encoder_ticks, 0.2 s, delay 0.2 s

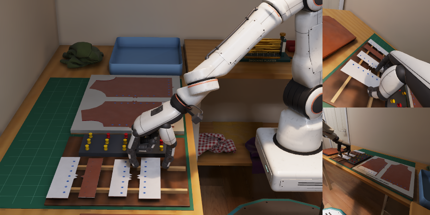R joints -29 5 122 -52 30 57, 570 222 54, 2 0 -100, 100 -1 2, 42, tips 22 23 177, 22 111 178, 9 62 105, -14 57 94, -31 56 84. Torso joints 347. Base. Camera 547 1293 785, -1 -89 -46, -100 0 1
1723,2102,3432,1460,2387,2695,42,22,23,177,22,111,178,9,62,105,-14,57,94,-31,56,84,347,0,0,2048

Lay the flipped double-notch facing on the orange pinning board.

1724,2104,3435,1456,2380,2701,43,22,22,177,22,110,178,9,62,105,-14,57,94,-30,56,84,347,0,0,2048
